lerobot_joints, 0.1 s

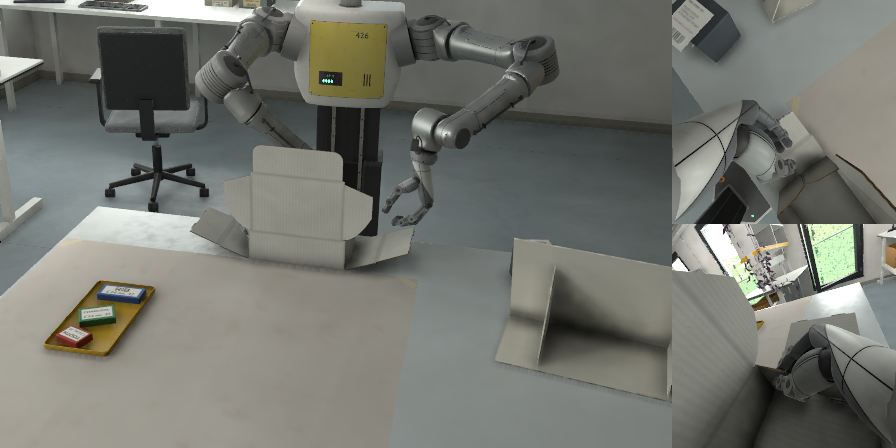R joints 84 27 -117 103 -140 102 43, 593 -188 55, 84 0 -55, -3 -100 -4, 0, tips 18 44 133, 24 58 135, 7 57 135, -11 56 131. L joints 81 61 -93 95 -87 54 -50, 613 152 137, 3 -73 -69, -23 -67 70, 19, tips 16 -33 134, 24 -68 135, 7 -68 136, -11 -69 131. Torso joints 846. Base. Camera 2405 126 975, -90 -6 -44, -8 100 3
{"right_j1.pos": 84.5, "right_j2.pos": 27.4, "right_j3.pos": -116.7, "right_j4.pos": 103.3, "right_j5.pos": -139.6, "right_j6.pos": 101.6, "right_j7.pos": 42.9, "right_grip.pos": 0, "right_thumb_x.pos": 17.6, "right_thumb_y.pos": 44.0, "right_thumb_z.pos": 133.0, "right_index_x.pos": 23.6, "right_index_y.pos": 57.5, "right_index_z.pos": 135.3, "right_middle_x.pos": 6.6, "right_middle_y.pos": 57.4, "right_middle_z.pos": 134.9, "right_ring_x.pos": -11.3, "right_ring_y.pos": 56.0, "right_ring_z.pos": 131.3, "left_j1.pos": 80.9, "left_j2.pos": 61.3, "left_j3.pos": -93.4, "left_j4.pos": 95.0, "left_j5.pos": -86.7, "left_j6.pos": 53.7, "left_j7.pos": -49.7, "left_grip.pos": 18, "left_thumb_x.pos": 15.6, "left_thumb_y.pos": -33.0, "left_thumb_z.pos": 134.3, "left_index_x.pos": 24.3, "left_index_y.pos": -68.2, "left_index_z.pos": 135.4, "left_middle_x.pos": 6.8, "left_middle_y.pos": -67.8, "left_middle_z.pos": 135.6, "left_ring_x.pos": -10.8, "left_ring_y.pos": -69.1, "left_ring_z.pos": 131.4, "t1.pos": 846.1, "forward.pos": 0.0, "left.pos": 0.0, "turn_left.pos": 0.0}

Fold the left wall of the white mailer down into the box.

{"right_j1.pos": 83.6, "right_j2.pos": 26.4, "right_j3.pos": -117.3, "right_j4.pos": 102.5, "right_j5.pos": -140.8, "right_j6.pos": 102.3, "right_j7.pos": 44.2, "right_grip.pos": 0, "right_thumb_x.pos": 21.0, "right_thumb_y.pos": 73.8, "right_thumb_z.pos": 118.0, "right_index_x.pos": 21.5, "right_index_y.pos": 38.6, "right_index_z.pos": 126.3, "right_middle_x.pos": 6.3, "right_middle_y.pos": 48.1, "right_middle_z.pos": 130.1, "right_ring_x.pos": -11.1, "right_ring_y.pos": 51.2, "right_ring_z.pos": 129.0, "left_j1.pos": 71.0, "left_j2.pos": 65.6, "left_j3.pos": -88.2, "left_j4.pos": 86.8, "left_j5.pos": -73.9, "left_j6.pos": 49.7, "left_j7.pos": -71.1, "left_grip.pos": 18, "left_thumb_x.pos": 15.4, "left_thumb_y.pos": -32.3, "left_thumb_z.pos": 134.4, "left_index_x.pos": 24.4, "left_index_y.pos": -68.9, "left_index_z.pos": 135.5, "left_middle_x.pos": 6.8, "left_middle_y.pos": -67.7, "left_middle_z.pos": 135.7, "left_ring_x.pos": -10.8, "left_ring_y.pos": -69.3, "left_ring_z.pos": 131.4, "t1.pos": 845.3, "forward.pos": -0.1, "left.pos": 0.0, "turn_left.pos": 0.0}
